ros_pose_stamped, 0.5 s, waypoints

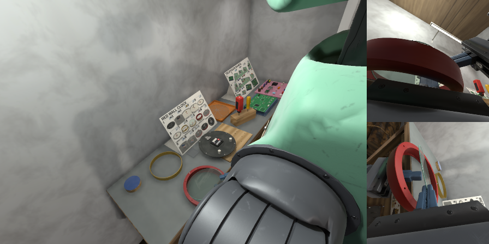R 381 -139 69, 69 68 -27, 34 3 94, 1. L 384 -90 42, 46 -13 88, -27 -96 0, 0. Base. Camera 68 314 888, 61 -52 -60, -72 -67 -16
right_pose: {position: {x: 0.3810, y: -0.1391, z: 0.0693}, orientation: {x: 0.383, y: 0.697, z: 0.580, w: 0.172}}
right_gripper: {position: 0.0013}
left_pose: {position: {x: 0.3844, y: -0.0902, z: 0.0418}, orientation: {x: 0.245, y: -0.035, z: 0.960, w: 0.130}}
left_gripper: {position: 0.0000}
base: {forward: 0.0000, left: 0.0000, turn_left: 0.000}

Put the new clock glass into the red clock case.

right_pose: {position: {x: 0.3784, y: -0.1393, z: 0.0622}, orientation: {x: 0.373, y: 0.690, z: 0.590, w: 0.190}}
right_gripper: {position: 0.0000}
left_pose: {position: {x: 0.3843, y: -0.0903, z: 0.0420}, orientation: {x: 0.245, y: -0.035, z: 0.960, w: 0.130}}
base: {forward: 0.0001, left: 0.0000, turn_left: 0.000}
